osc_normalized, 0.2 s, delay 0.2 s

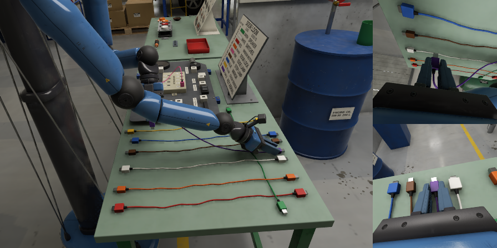R 720 -137 19, 84 7 -54, 8 -100 0, 18. L 288 -83 123, 5 -57 -82, 100 9 0, 18. Base. Camera 460 -872 634, -5 82 -56, 100 3 -4

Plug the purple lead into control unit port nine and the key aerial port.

[-0.096, -0.029, 0.097, 0.069, -0.020, -0.054, 1.00, 0.047, -0.004, -0.006, 0.031, -0.026, -0.021, 1.00, 0.000, 0.000, 0.000]
